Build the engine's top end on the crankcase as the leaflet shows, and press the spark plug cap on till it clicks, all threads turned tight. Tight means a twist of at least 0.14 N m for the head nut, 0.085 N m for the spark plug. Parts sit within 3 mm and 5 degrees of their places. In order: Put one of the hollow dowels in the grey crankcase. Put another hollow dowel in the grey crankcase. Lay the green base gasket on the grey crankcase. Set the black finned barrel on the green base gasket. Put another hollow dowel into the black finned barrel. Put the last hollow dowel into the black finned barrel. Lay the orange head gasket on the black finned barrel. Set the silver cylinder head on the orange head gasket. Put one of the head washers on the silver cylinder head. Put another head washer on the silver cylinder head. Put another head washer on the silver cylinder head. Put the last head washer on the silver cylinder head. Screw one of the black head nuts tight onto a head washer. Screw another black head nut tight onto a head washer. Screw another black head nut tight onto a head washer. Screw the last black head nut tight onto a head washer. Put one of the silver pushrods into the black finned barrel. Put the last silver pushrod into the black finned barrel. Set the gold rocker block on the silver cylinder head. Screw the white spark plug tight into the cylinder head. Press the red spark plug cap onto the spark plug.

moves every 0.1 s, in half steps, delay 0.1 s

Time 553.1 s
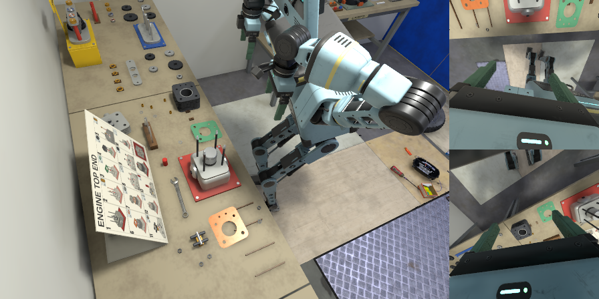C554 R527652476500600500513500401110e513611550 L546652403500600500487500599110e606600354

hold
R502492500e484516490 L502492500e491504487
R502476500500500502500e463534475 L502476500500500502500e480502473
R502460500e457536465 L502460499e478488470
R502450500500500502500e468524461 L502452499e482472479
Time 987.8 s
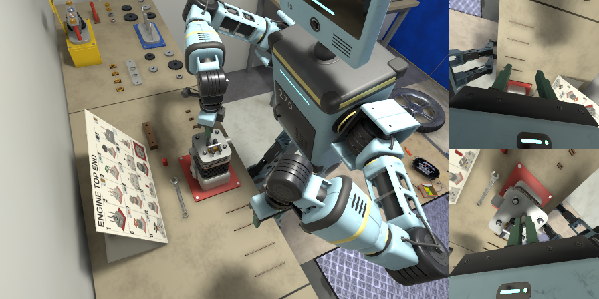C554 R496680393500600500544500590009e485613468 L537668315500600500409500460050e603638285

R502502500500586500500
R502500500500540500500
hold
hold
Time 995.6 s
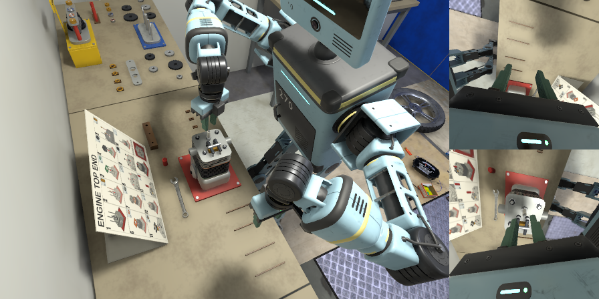C554 R495670393500600500562500579035e486609469 L537668314500600500409500460050e603637285

R419572505500452500500
R408588505500460500500e477560501
R408594507500468500500e482558500
R414598506498474500500
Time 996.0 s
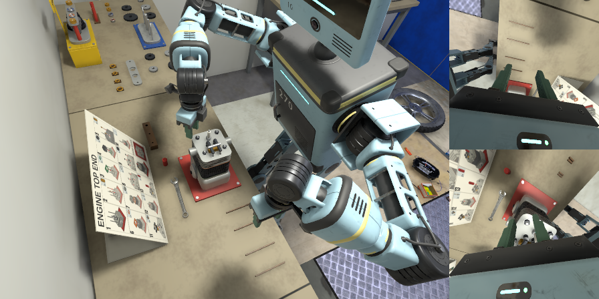C554 R480683394500600501535499594035e482618470 L537668315500600500409500460050e603637285

R418602507498478501500
R425606504500480502500
R438602501500484502500
R460592503500488502500
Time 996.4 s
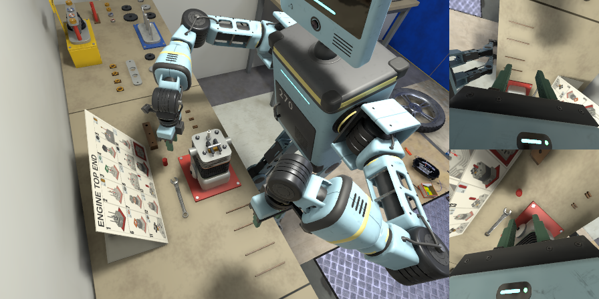C554 R461708395501600501516499599035e479636467 L537668315500600500409500460050e603637285

R477576501500492502500
R492554500
R498534500
R499514498
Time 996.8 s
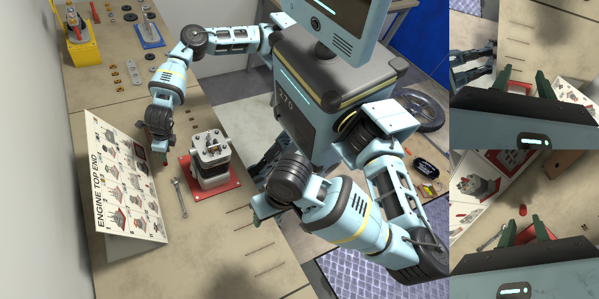C554 R457722396500600501511499599035e479644465 L537668314500600500409500460050e603637285

hold
R500500500
hold
hold
hold
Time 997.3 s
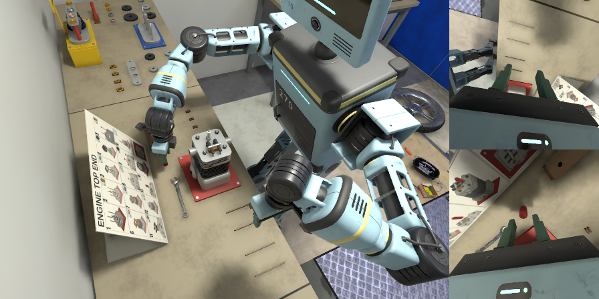C554 R457723396500600501512499599035e479644465 L537668314500600500409500460050e603637285

R498502500
R496504501498500500500
R491506502
R491508502
R498510501
